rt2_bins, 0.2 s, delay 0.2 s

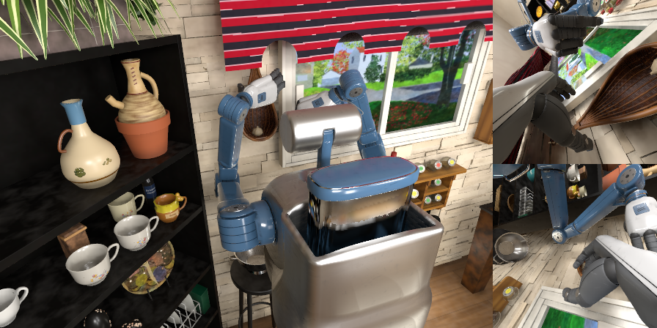R 479 -143 1425, 61 0 -79, 0 100 0, 38, tips 22 25 177, 22 107 178, 9 62 105, -14 57 94, -30 55 85. L 569 21 1619, 98 -15 16, 15 99 0, 123, tips 21 6 176, 30 -139 178, 6 -139 178, -18 -140 173, -39 -141 149. Camera -627 396 1904, 86 -22 -46, -27 -96 -6

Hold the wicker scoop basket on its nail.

0 128 128 128 128 128 128 184 128 128 128 128 128 128 128 128 128 128 128 128 128 128 128 150 121 131 128 128 128 83 128 122 128 128 133 128 128 134 128 128 134 128 128 129 128
